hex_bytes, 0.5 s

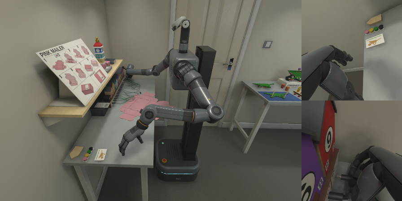R -303 722 1755, -41 91 -2, 27 15 95, 0, tips 17 33 108, 25 54 109, 6 45 64, -14 43 56. L -106 624 568, 0 100 0, 89 0 46, 96, tips 17 13 122, 29 -106 123, 6 -107 125, -18 -107 121. Base. Camera 743, 0 51 86, 100 0 0

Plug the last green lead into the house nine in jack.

8717E984980B8207F8FFF800800800800800800800800800800800800800800800800800800000800800800800800800800800800800800800800800800
